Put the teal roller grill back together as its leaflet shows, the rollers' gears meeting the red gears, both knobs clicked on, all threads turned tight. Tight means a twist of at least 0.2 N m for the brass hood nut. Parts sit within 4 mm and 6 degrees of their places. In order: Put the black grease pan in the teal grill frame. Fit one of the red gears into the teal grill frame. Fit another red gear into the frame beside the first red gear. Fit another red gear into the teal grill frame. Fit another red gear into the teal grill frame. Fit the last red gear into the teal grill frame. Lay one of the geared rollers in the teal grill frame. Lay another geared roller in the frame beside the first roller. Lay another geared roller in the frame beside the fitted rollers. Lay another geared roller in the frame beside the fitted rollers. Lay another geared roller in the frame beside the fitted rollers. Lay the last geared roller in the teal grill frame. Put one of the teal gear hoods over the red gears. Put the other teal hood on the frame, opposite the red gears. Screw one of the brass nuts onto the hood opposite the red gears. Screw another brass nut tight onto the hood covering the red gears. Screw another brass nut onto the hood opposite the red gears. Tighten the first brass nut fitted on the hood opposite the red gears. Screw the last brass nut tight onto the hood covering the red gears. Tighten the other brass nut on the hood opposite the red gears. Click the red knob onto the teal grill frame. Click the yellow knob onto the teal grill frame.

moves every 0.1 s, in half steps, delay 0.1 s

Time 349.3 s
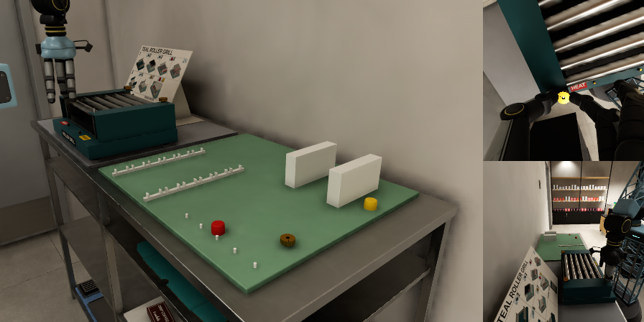C521 R354555563499600504530504405017t500479675i530598675m500519677r470603673e331394494

Rt500514495i500499500m500478491r500503498
R500500500t500501500i500503498m500499500r500501500
Rt500499500i500504498m500501500
R500500500
R500500500500496500500t500499500
R500500500500488500500i500502499m500500499
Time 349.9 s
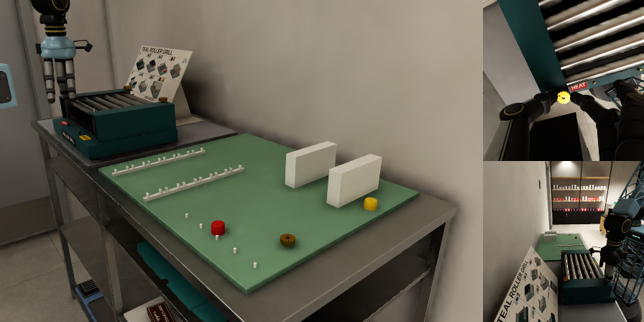C521 R354555563499600504529504405021t500477675i530599674m500522678r470603673e331394494

R500500500500472500500t500495500i500505498m500505500r500503499
R502500501500450500500t500491500i500514492m500508500r500512492
R503500500502436501500t500490500i500516490m500508500r500512492
R503502500502434501500i500515490m500504500r500508494
R501502498500450500500t500499500i500512490r500510492
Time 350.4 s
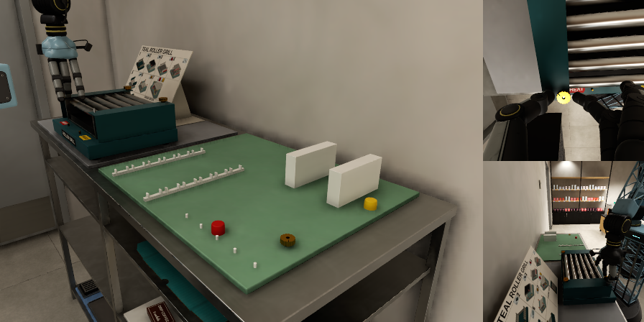C521 R354555563497600503563504422037t500468676i530613666m500529678r470613667e339392495

R497504500500472500500i500508493r500509492
R497504500500490500500i500505495
Rt500501501i500504497
Rr500505496
hold
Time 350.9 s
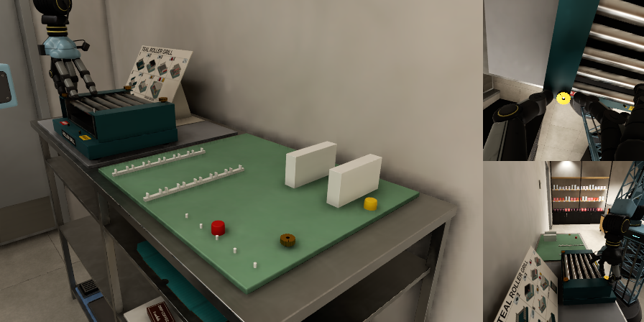C521 R354555564497600503576505436037t500469675i530625657m500529678r470618663e341392495

hold
Rt500503500m500497500r500504496
Rt500505500m500496500
Rm500496500
R501504498498500499500t500505500m500496500
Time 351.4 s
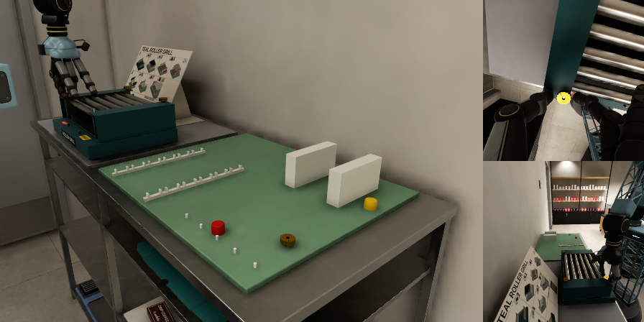C521 R354555564496600504576505436033t500470676i530625657m500527678r470621660e341392495

Rt500505500m500496500r500504496
Rt500505500m500496501
R503506497t500506500m500496501
Rt500506500m500501500
hold
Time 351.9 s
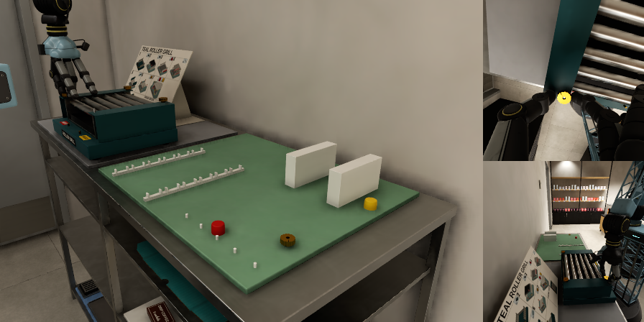C521 R354555564496600504577505436025t500474676i530625657m500523679r470620661e341392494

Rt500506499
Rt500506500
Rt500506500
Rt500505498m500492498
Rt500515493i500496503m500476491r500501499
Rt500525488i500493506m500463482r500498502
Rt500528486i500492507m500461479r500494504
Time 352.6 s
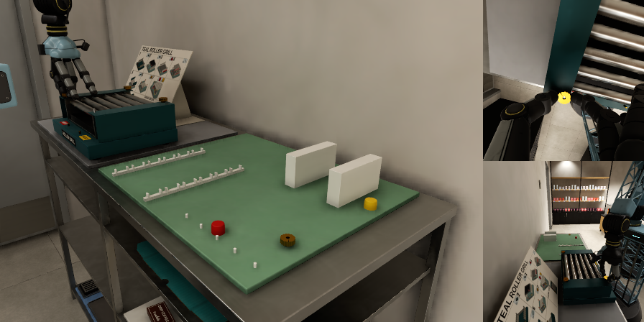C521 R354555564496600504577505436019t500479675i530621660m500521677r470618663e341392495

R503504497498506499500t500528487i500492506m500461480r500493505
R503504497498516499500i500492506r500493505
R503504497498538499500t500527488i500492506r500492505
R501504496498566499500i500492505r500492505
R500504494497572500500
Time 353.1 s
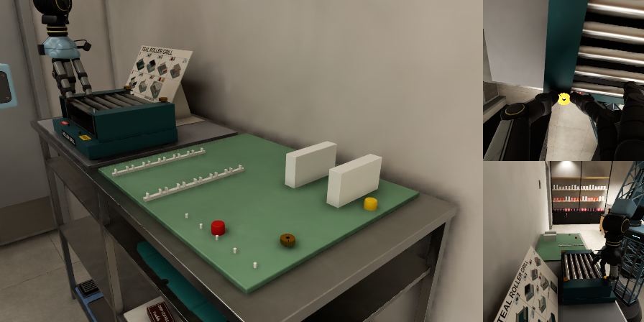C521 R355555564497600504559505420016t500480675i530610669m500520677r470607670e337393495

R495504493497552500500r500493504
R495504493498528499500i500495503
Ri500493504r500495502
R497504495500506500500
Rt500526488r500497501
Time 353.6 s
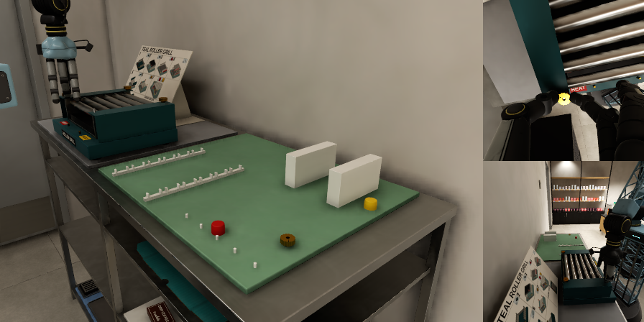C521 R355555564499600505538505408017t500480675i530600674m500520677r470599674e333393494

Rr500496502
Rt500514495m500480492r500498501
R498506496t500501500i500501499m500499500r500501499
Rt500499500m500501500
hold
R497508497t500499500i500501500
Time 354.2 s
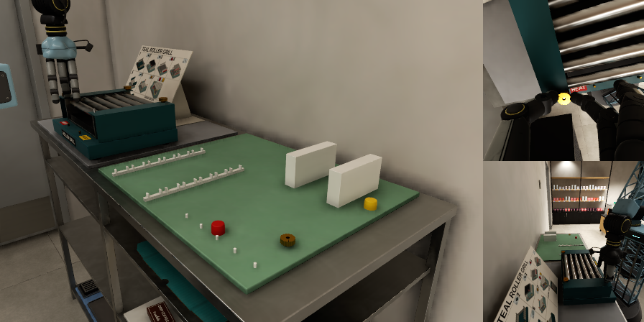C521 R355555564498600505538505408021t500478675i530600674m500523677r470598674e333393494

Rt500499500m500500499r500501500
R498506496t500494500i500501500m500504500r500502499
Rt500489501i500512492m500507501r500512494
Rt500488501i500514491m500507501r500516490
R498502499t500488502i500515490m500504501r500516490
R500496500t500489502i500514489m500501500r500515489
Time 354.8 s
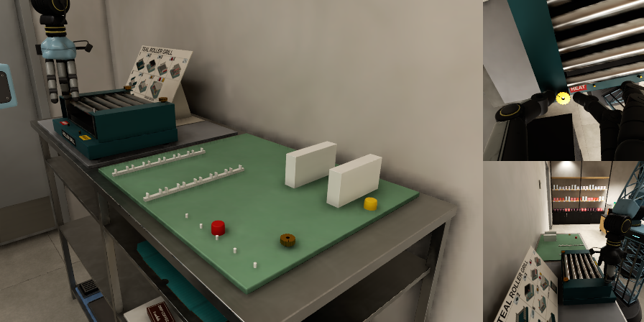C521 R354555563498600505538505408036t500470675i530613666m500529678r470613666e333393494

R500484500497500500500i500510492r500511492
R500468500498496499500t500498501i500507494r500507494
R503456503500484500500t500504500i500504497
R509454505501466498500r500501499
R518462513500450497500i500501499r500504496
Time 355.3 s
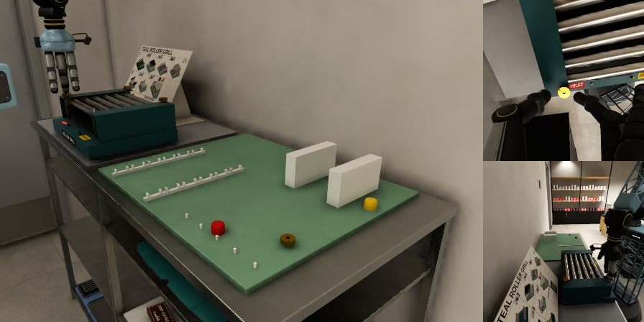C521 R355547564498600504549505413040t500466676i530625657m500529678r470621660e334389489

R524476518500438497500
R526488522500432497500r500504496
R528496522500428497500r500504496
R527496521500428497500r500503497
R524496518500428497500
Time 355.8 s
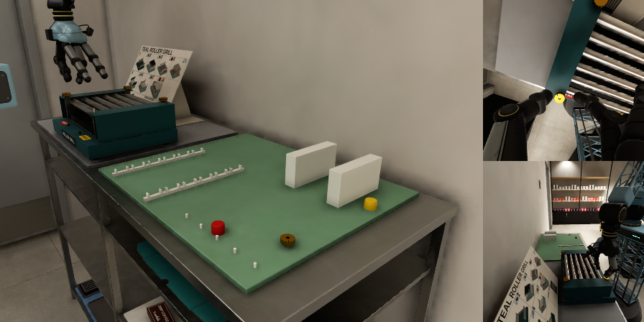C521 R361543569499600503590502456038t500468676i530625657m500529678r470622660e344389491

R523496520501430498500
R522498517501430498500r500503497
R522498517501428498500
R522496517500428497500
R521496516500428497500
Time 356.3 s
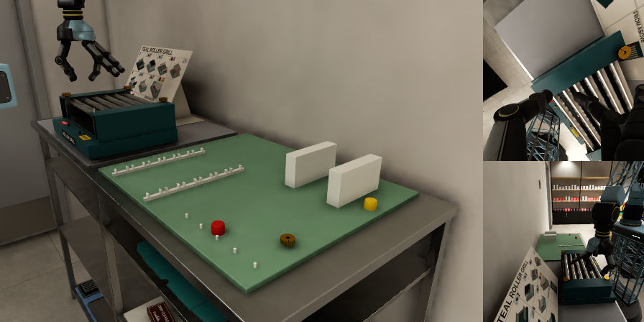C521 R367543574499600503598500520038t500468676i530625657m500529678r470621661e354390493

R520496517501428498500r500503497e547504504
R521498516500428500500
R522498514498430499500
R519498514500430497500r500503497
R517496515501428498500
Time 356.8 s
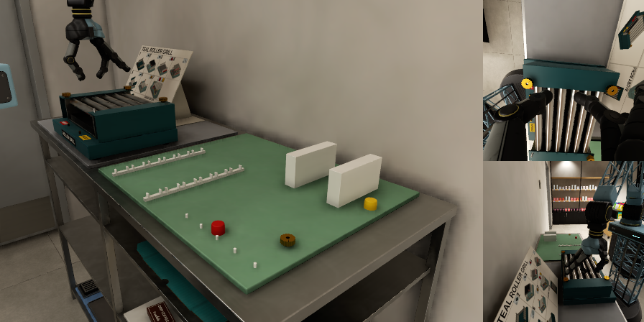C521 R372542578499600502566499575038t500468676i530625657m500529678r470619662e364391494

R519496514501428498500r500503497
R521496516500428500500r500506495
R518498516498428499500
R518498516500428497500r500507493
R519498514501430498500r500503497
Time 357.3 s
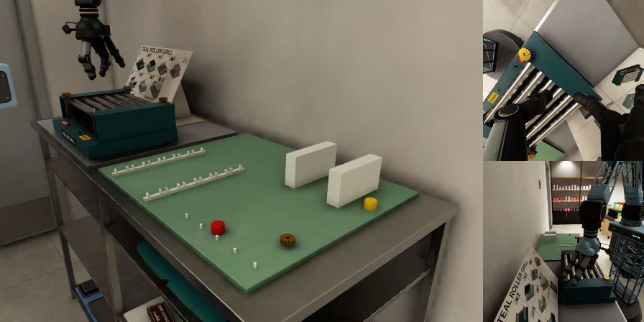C521 R377541582500600502507498600038t500468676i530625657m500529678r470623658e374394495

R519498514500430500500r500502498
R521498516500428500500r500504496
R520496517498428499500
R519498514500428497500r500504496
R521496516501430498500r500503497
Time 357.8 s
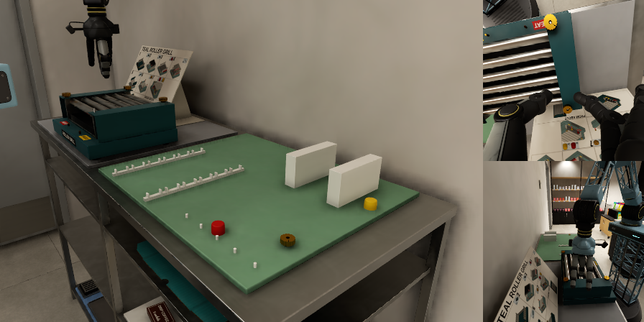C521 R382540586500600501445499584038t500468676i530625657m500529678r470622659e384397496

R521498516500430500500
R521498516500428500500
R521498519500428500500r500503497
R522496517498428499500
R524496518498428499500
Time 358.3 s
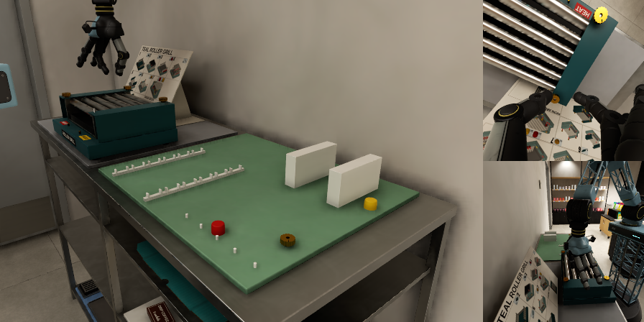C521 R387540590499600501406499534038t500468676i530625657m500529678r470621660e395402497

R524498518500428500500
R523498520500430500500r500503497
R525498520500430500500
R523504520500428500500
R520514517500428500500r500503497
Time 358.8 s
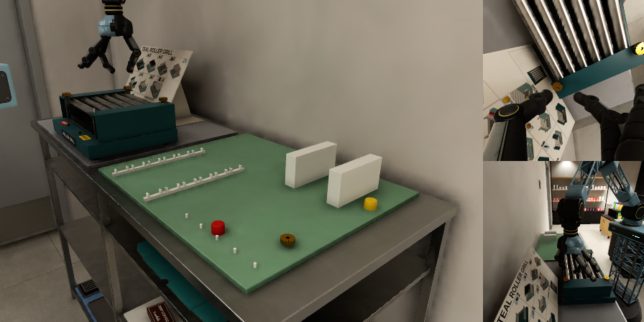C521 R393539595499600500405499470038t500468676i530625657m500529678r470620662e406409498

R514524512500438500500
R508532507501450498500r500503497
R503530503501468498500r500503497
R500518500500484500500r500506494e514516505
R500506500
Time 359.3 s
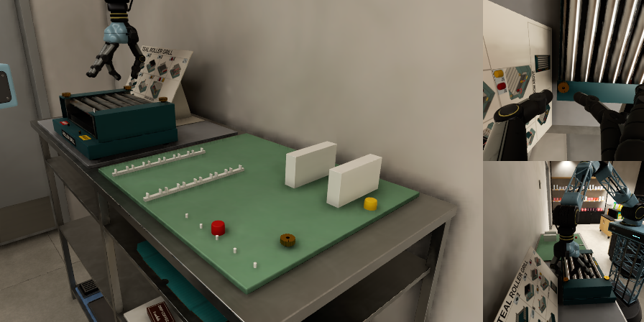C521 R395546597500600500423500436038t500468676i530625657m500529678r470617663e412416500

R501502498
hold
hold
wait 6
R500502500
R500506500
